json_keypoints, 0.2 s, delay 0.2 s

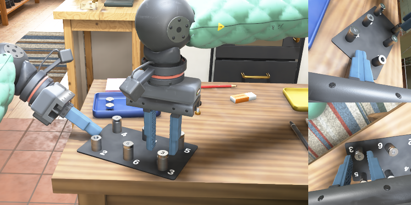R 638 -151 872, 0 0 -100, 90 44 0, 30. L 803 -128 838, -66 -48 -58, -71 64 28, 0. Camera 234 258 1227, 65 -62 -43, -69 -73 1
{"right": {"points": [638.4, -151.1, 992.3, 615.8, -162.0, 872.4, 660.3, -140.4, 872.2]}, "left": {"points": [882.0, -70.6, 908.2, 796.1, -121.6, 841.1, 810.4, -134.5, 835.5]}}

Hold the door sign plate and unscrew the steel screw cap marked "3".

{"right": {"points": [638.5, -151.3, 982.2, 613.4, -152.1, 862.2, 662.9, -151.0, 862.1]}, "left": {"points": [881.3, -71.2, 905.2, 795.4, -121.6, 837.5, 809.7, -134.5, 831.9]}}
